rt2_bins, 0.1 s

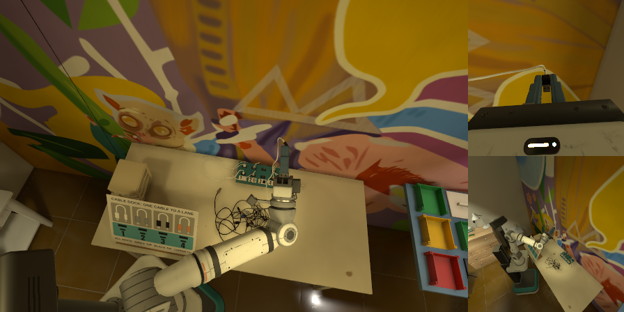R 582 -68 1549, 68 53 51, -56 -7 83, 14. Base. Camera 173 -166 2194, 41 26 -87, 62 -78 6

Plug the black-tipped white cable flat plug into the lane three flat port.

0 123 145 121 111 118 120 255 128 128 128
